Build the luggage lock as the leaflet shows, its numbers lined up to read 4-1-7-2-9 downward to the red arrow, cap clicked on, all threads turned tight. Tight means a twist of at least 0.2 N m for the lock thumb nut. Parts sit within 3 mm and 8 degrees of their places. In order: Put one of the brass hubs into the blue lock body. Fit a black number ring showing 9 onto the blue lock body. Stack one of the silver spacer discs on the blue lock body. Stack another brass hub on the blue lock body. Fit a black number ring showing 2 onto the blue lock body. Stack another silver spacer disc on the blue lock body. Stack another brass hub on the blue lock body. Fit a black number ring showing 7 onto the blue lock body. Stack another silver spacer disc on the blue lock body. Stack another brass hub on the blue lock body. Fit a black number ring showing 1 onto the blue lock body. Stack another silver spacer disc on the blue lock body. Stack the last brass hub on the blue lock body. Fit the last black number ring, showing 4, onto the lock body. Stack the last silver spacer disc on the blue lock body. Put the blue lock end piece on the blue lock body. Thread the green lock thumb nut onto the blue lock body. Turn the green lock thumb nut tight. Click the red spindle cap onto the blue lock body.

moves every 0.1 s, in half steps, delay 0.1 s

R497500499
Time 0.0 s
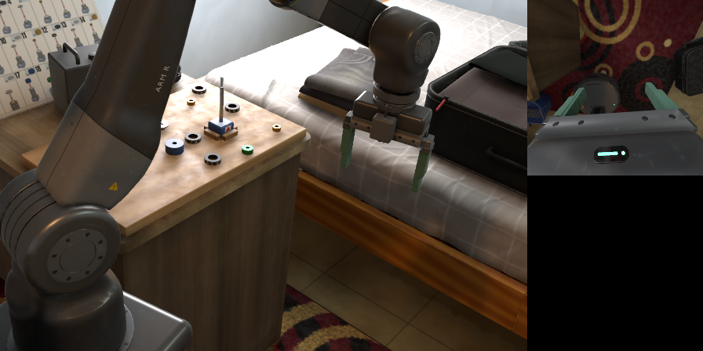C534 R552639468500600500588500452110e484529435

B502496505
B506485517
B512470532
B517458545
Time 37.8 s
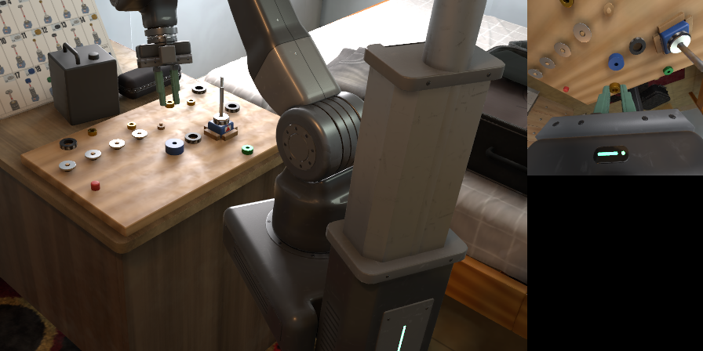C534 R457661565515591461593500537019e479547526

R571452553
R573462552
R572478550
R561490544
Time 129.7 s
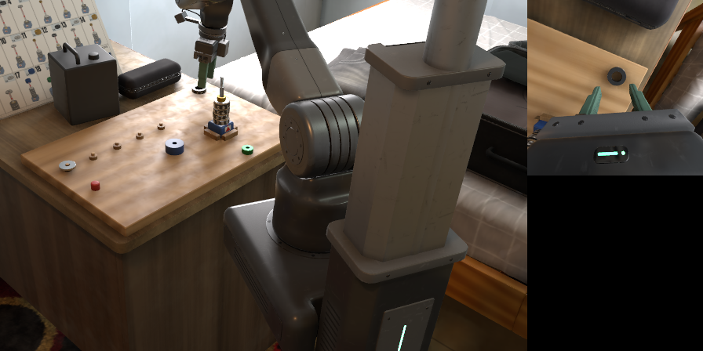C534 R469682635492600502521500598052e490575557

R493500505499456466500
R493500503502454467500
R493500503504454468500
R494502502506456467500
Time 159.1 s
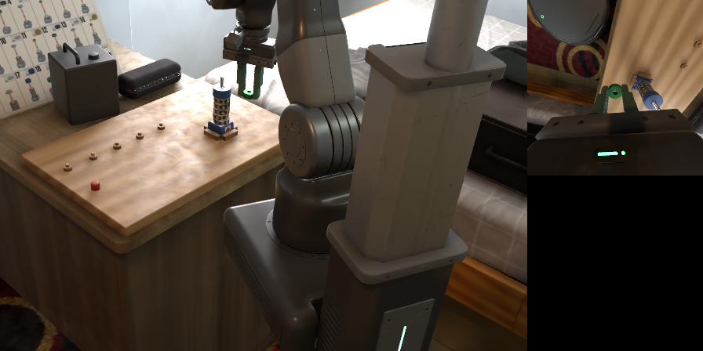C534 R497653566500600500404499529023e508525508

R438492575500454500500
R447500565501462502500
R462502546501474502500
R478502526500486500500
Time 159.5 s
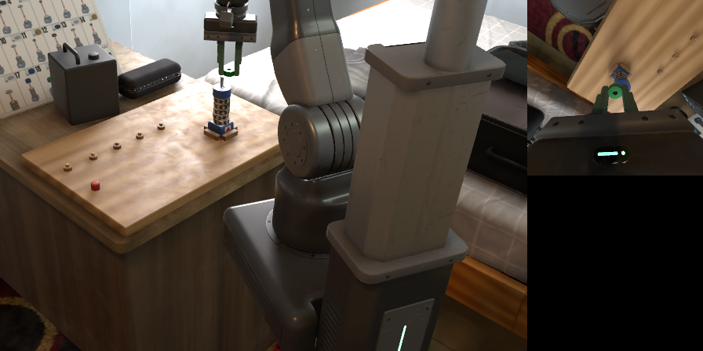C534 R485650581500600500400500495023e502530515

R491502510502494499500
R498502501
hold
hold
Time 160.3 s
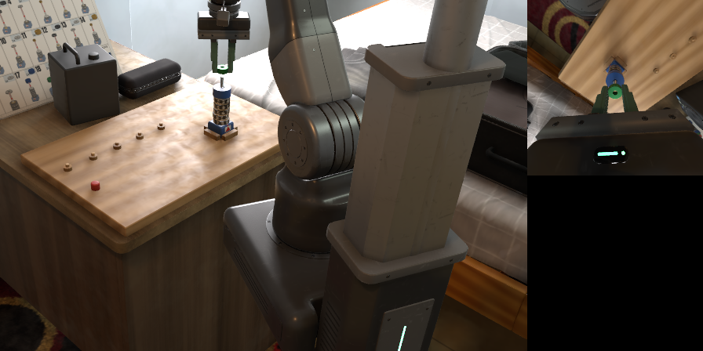C534 R482652584500600500401500488023e500532518

R502522499
R501520497
R499522498
R499520498
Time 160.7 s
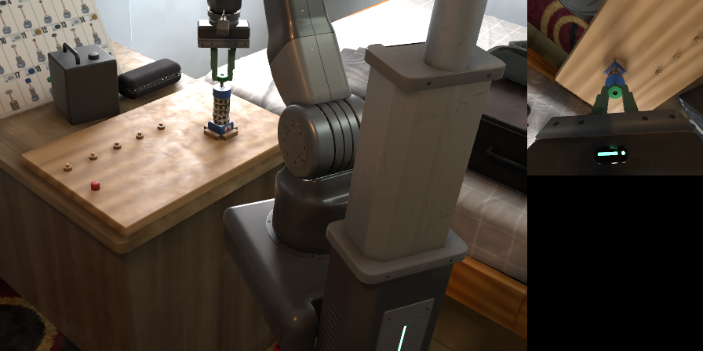C534 R482657584500600500401500488023e499534521

R500518500
hold
hold
R500504500500544500500
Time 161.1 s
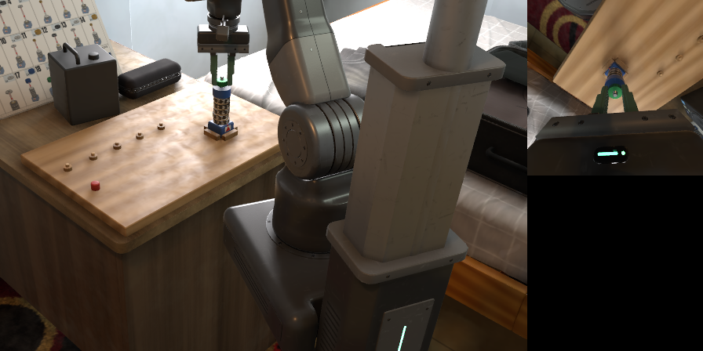C534 R482658584500600500401500488023e498535522

R500504500500590500500
R502504499500608500500
R502504499500610500500
R500504500500610500500
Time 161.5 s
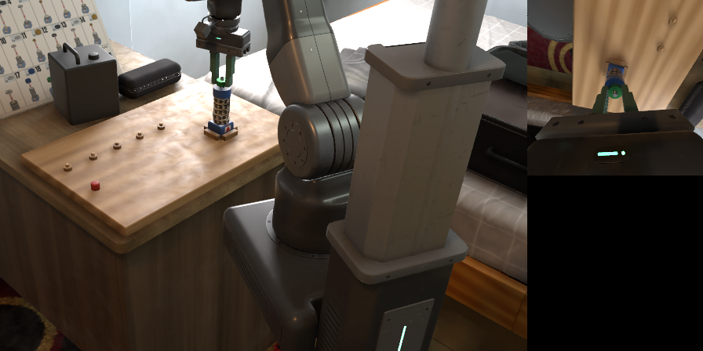C534 R482658584500600500412500548023e498535522

R499504498500610500500
R499504498500610500500
R502504499500610500500
R502504499500610500500
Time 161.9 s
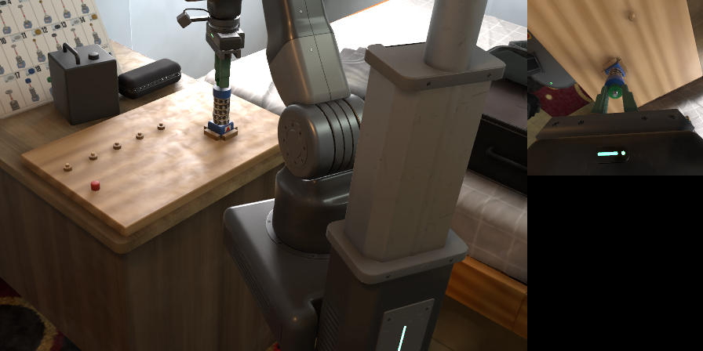C534 R482659584500600500484500599023e498535522

R502504499500610500500
R499504498500610500500
R501504497500610500500
R501504497500610500500
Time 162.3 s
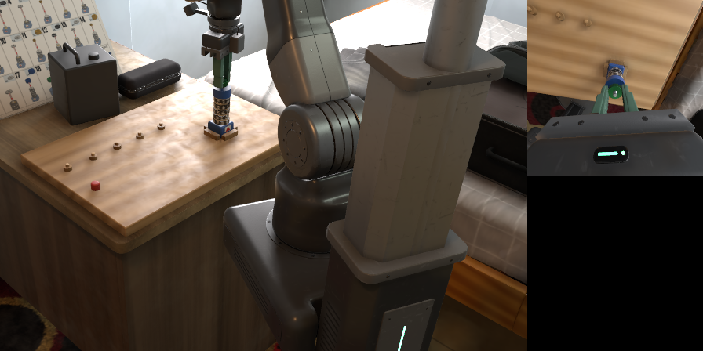C534 R482659584500600500552500585023e498535522

R502504499500610500500
R500504500500610500500
R501504497500610500500
R501504497500610500500
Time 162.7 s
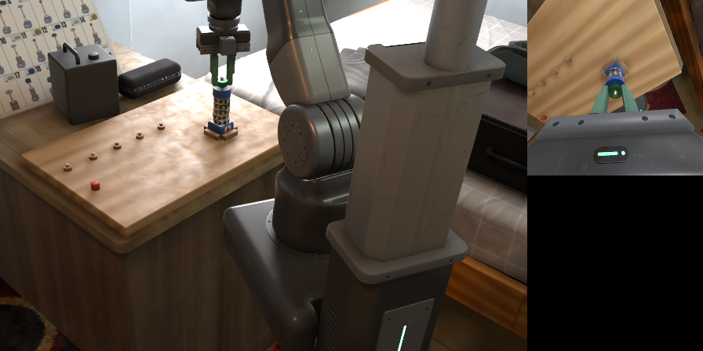C534 R482659585500600500598500521023e498535522

R501504497500610500500
R499504498500610500500
R499504498500610500500
R499504498500610500500
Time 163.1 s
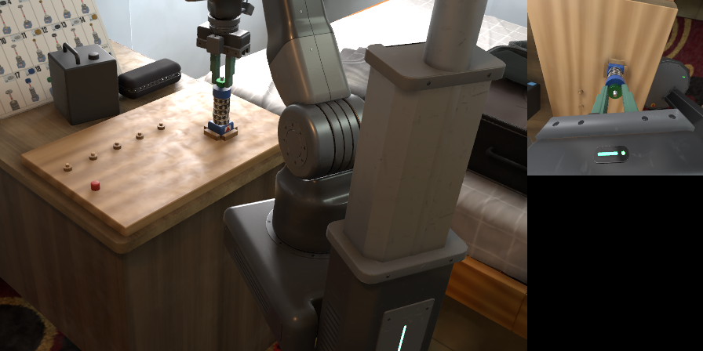C534 R482659585500600500583500444023e498535522

R499504498500610500500
R499504498500610500500
R499504498500610500500
R499504498500610500500
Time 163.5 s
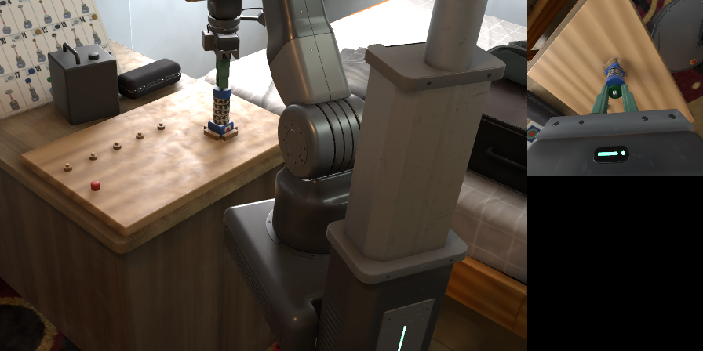C534 R482659584500600500517500401023e498535522

R499504498500610500500
R499504498500610500500
R499502498500604500500
R499502498500566500500
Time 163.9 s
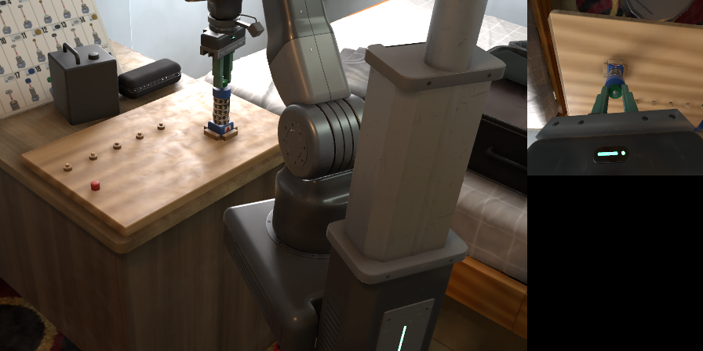C534 R482659584500600500440500420023e498535522

R500502500500524500500
hold
hold
R499502498500500500514
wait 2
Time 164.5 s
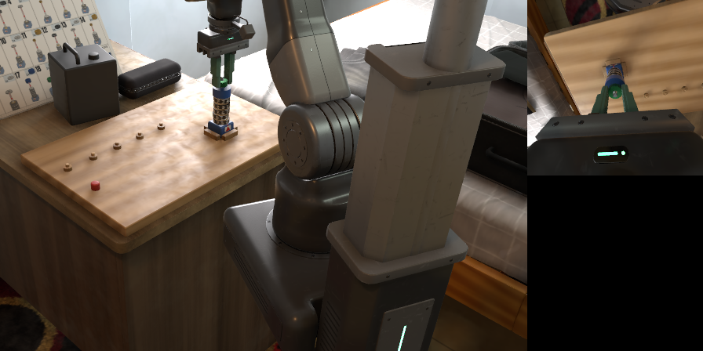C534 R482659584500600500426500433023e498535522

hold
hold
hold
R500502500500476500500
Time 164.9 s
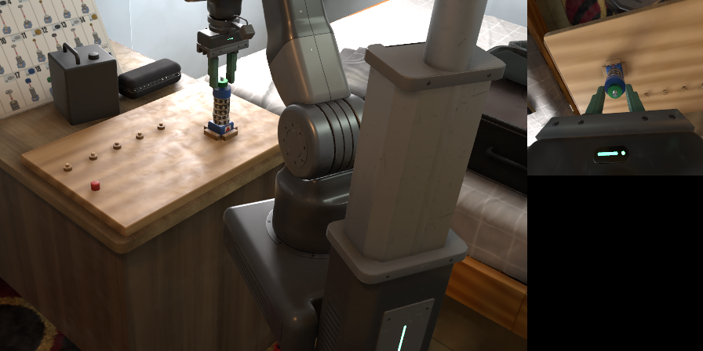C534 R482659584500600500426500433037e498535522

R500502500500436500500
R501502497500406500500
R501502497500396500500
R499500498500394500500
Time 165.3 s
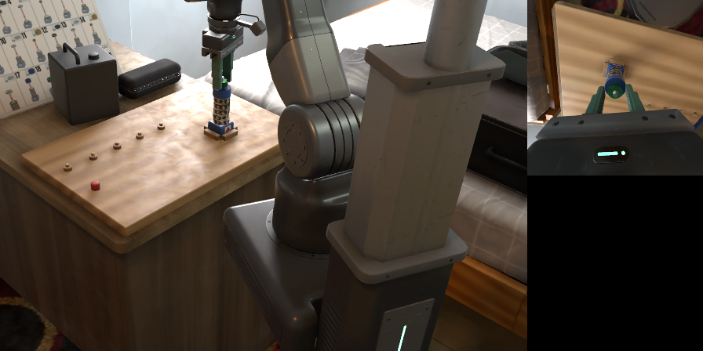C534 R482659584500600500477500403037e498535522

R499500498500394500500
R499500498500394500500
R501502497500396500500
R500502500500396500500
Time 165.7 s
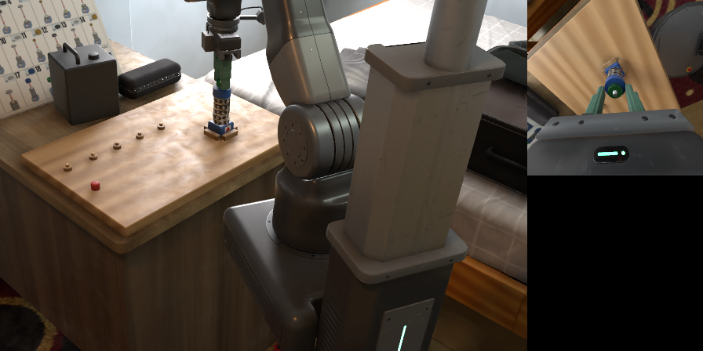C534 R482659584500600500545500411037e498535522

R500500500500394500500
R499500498500394500500
R501500497500396500500
R501502497500396500500
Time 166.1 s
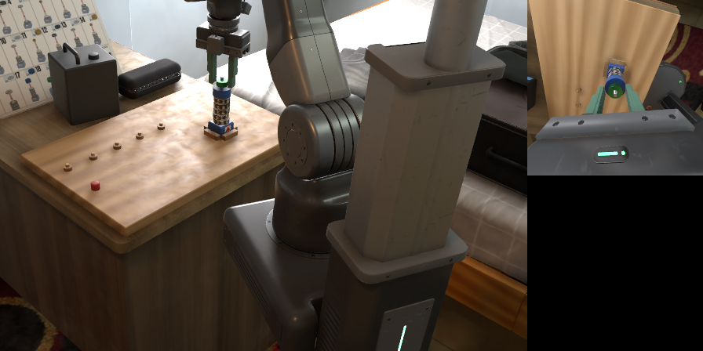C534 R482659584500600500595500468037e498535522

R499502498500394500500
R499502498500394500500
R500500500500394500500
R502500499500396500500
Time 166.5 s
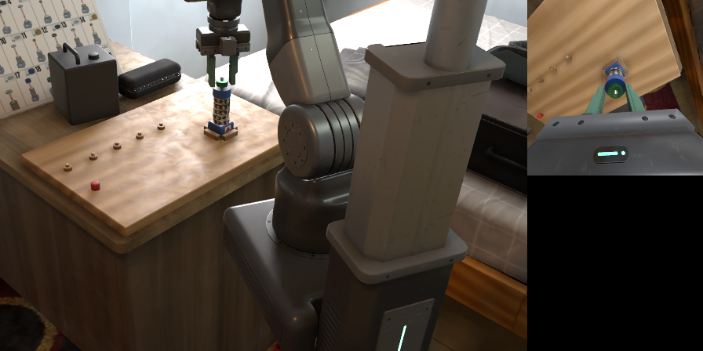C534 R482659584500600500589500545037e498535522

R499500498500396500500
R499502498500394500500
R499502498500394500500
R502500499500396500500
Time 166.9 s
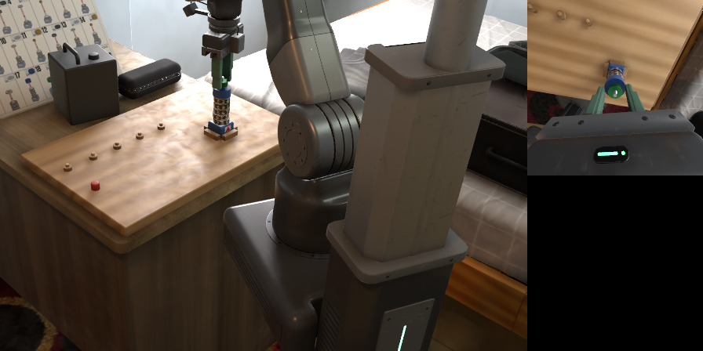C534 R482659584500600500532500595037e498535522

R502500499500396500500
R499502498500394500500
R499502498500394500500
R499500498502394499500
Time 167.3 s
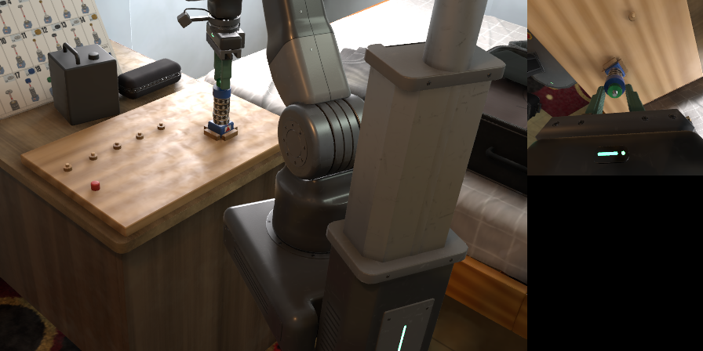C534 R482659584500600500455500589037e498535522

R501500497502396499500
R501502497500396500500
R500502500500394500500
R500500500500418500500
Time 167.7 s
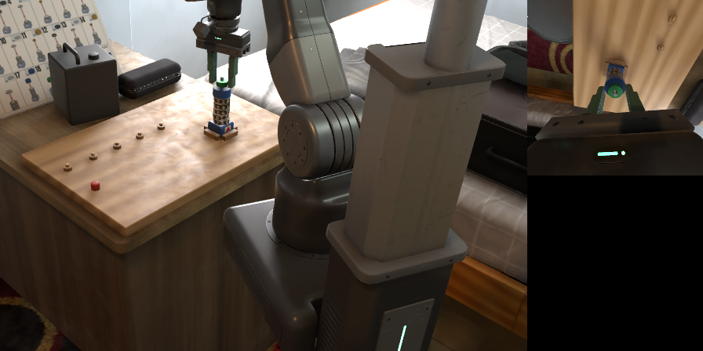C534 R482659584500600500405500532037e498535522

R499500498500460500500
hold
hold
R499502498500500500463
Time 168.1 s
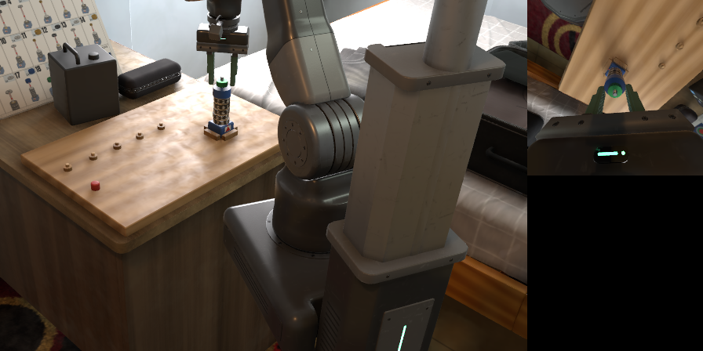C534 R482658584500600500400500505037e498535522

hold
hold
hold
hold
hold
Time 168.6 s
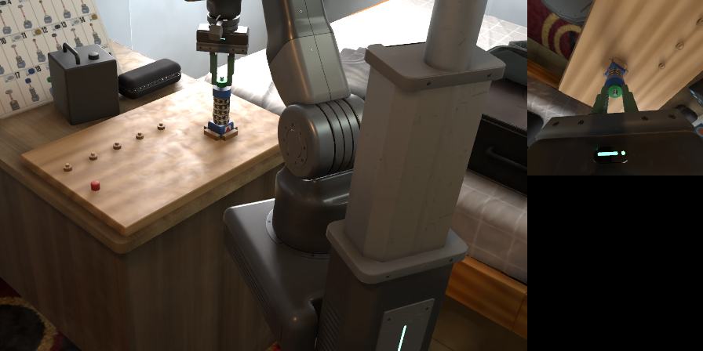C534 R482658584500600500400500504024e498535522

R501500497500508500500
R501500497500544500500
R500500500500584500500
R500500500500602500500
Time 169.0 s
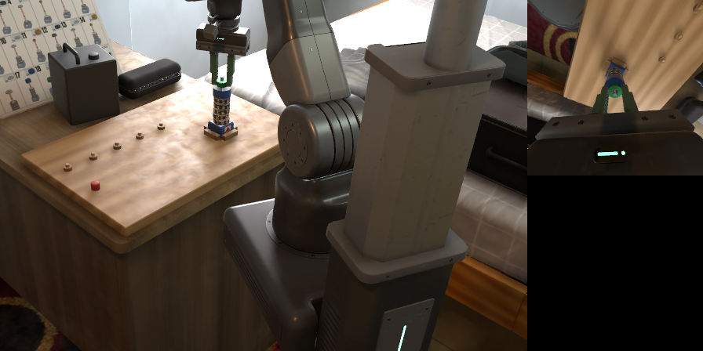C534 R482658584500600500404500526023e498535522

R499502498500604500500
R499502498500604500500
R499500498500606500500
R499500498500606500500
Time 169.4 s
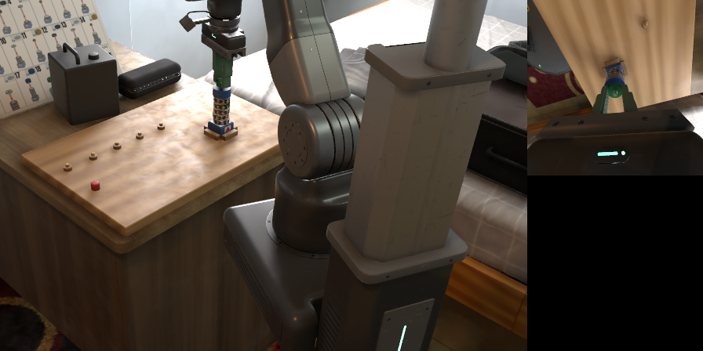C534 R482659584500600500450500587023e498535522

R499502498500606500500
R499502498500606500500
R500502500500606500500
R500502500500604500500
